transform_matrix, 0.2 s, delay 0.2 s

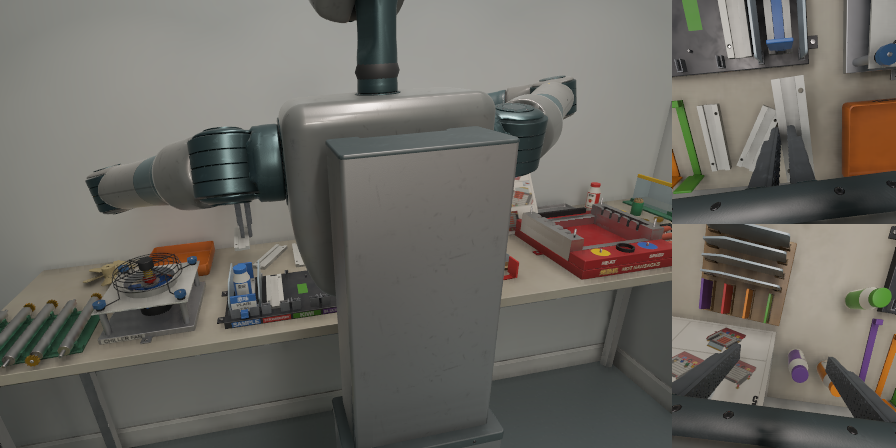R 603 -300 169, 0 0 -100, 0 100 0, 128. L 614 270 121, 1 0 -100, -5 100 0, 11. Base. Camera -563 174 601, 91 -14 -38, -18 -98 -6
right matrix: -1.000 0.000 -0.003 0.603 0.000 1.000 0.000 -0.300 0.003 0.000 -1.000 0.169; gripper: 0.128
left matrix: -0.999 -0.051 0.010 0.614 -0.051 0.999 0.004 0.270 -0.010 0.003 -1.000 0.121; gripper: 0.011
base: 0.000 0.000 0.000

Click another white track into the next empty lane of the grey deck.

right matrix: -1.000 0.000 -0.002 0.603 0.000 1.000 -0.001 -0.300 0.002 -0.001 -1.000 0.169
left matrix: -1.000 -0.018 0.004 0.506 -0.018 1.000 -0.004 0.184 -0.003 -0.004 -1.000 0.131; gripper: 0.000
